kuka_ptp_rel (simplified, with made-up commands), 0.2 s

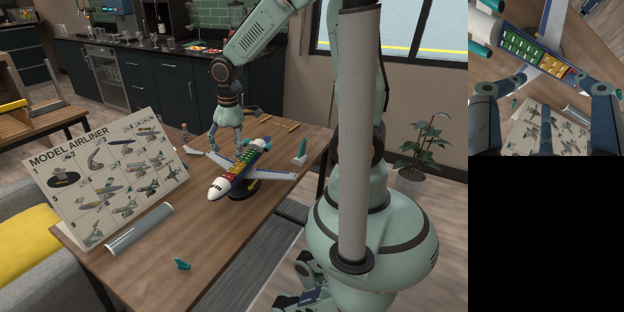R joints -10 -1 127 -3 44 -86, 331 55 180, 2 0 -100, -13 99 -1, 70, tips 0 -43 147, 37 21 147, -37 21 147. Torso joints 261. Base. Camera -146 645 631, 52 -66 -54, -80 -59 -5

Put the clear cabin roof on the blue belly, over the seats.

PTP_REL {A1 -0.25, A2 0.02, A3 -0.01, A4 -0.16, A5 0.01, A6 0.36}
GRIP(69.3)
SET_base({forward 1.8, left 32.9, turn_left -0.09})
